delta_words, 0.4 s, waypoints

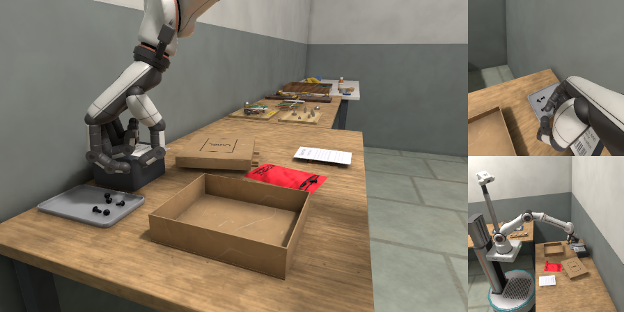R -179 206 514, 23 97 -8, -96 21 -19, 3, tips 25 49 155, 25 85 157, 9 62 105, -14 57 94, -30 56 85. Base. Camera 283, 0 33 95, 100 -1 0

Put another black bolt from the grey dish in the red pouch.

R left 42 down 28 near 14 tipaway 2 ccw 15 tipleft 9 close 1t500500500i500499500m500500500r500500499l500500500 B500500500
